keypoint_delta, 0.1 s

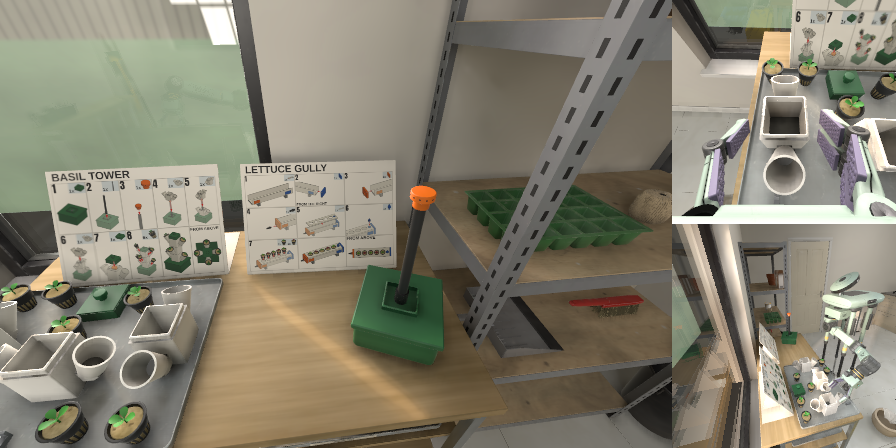R -699 422 235, -10 70 70, 99 0 14, 86. Base. Head -18 36. Camera 1363, 0 59 81, 100 0 0

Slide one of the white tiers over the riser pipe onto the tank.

R500504503500500500500501500 B500500500
